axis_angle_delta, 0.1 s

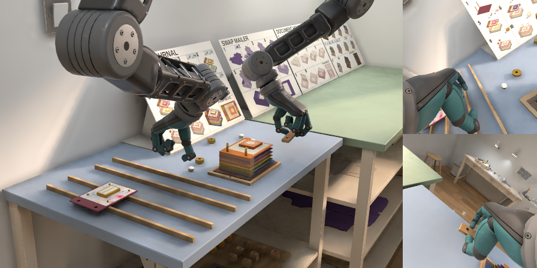R 144 -230 54, 0 -1 -100, -92 -40 0, 7, tips 18 31 106, 18 62 108, 7 45 63, -10 42 56. L 187 147 69, 0 -4 -100, -96 -28 1, 33, tips 16 -13 109, 16 -80 110, 6 -43 74, -10 -40 66. Base. Camera -704 787 496, 74 -60 -32, -63 -78 0

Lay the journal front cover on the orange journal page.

right position: -0.2 2.1 0.8; rotation: 0.00 0.00 -1.00 9.5; gripper: 0.0; thumb: 0.0 0.3 -0.2; index: 0.1 -0.6 -0.3; middle: 0.0 0.0 0.0; ring: 0.0 -0.1 0.1
left position: 0.8 5.3 -1.2; rotation: 0.99 0.10 0.00 0.7; gripper: 3.4; thumb: 0.0 0.0 0.0; middle: 0.0 0.0 0.0; ring: 0.0 -0.1 -0.1
base: 0.0 0.0 0.0
